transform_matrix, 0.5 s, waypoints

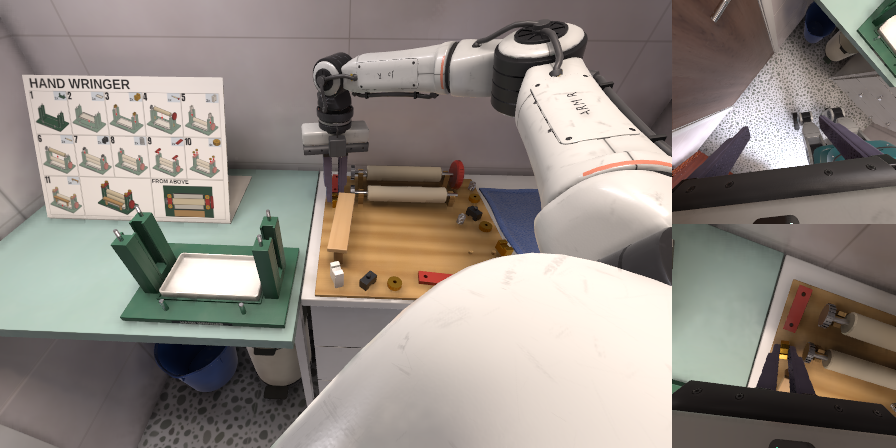R 508 -477 916, 0 0 -100, -65 -76 0, 16. L 335 286 1176, 0 0 -100, 0 -100 0, 128. Base. Head -48 42. Camera 126 -62 1334, 50 -55 -67, -74 -67 0
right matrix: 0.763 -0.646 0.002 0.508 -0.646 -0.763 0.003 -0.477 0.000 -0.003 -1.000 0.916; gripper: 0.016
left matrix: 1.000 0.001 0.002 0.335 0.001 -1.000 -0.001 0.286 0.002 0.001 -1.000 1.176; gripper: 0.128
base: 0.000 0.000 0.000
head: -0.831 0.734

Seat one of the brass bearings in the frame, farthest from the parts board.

right matrix: 0.712 -0.702 -0.003 0.545 -0.702 -0.713 0.000 -0.313 -0.002 0.003 -1.000 1.003; gripper: 0.007
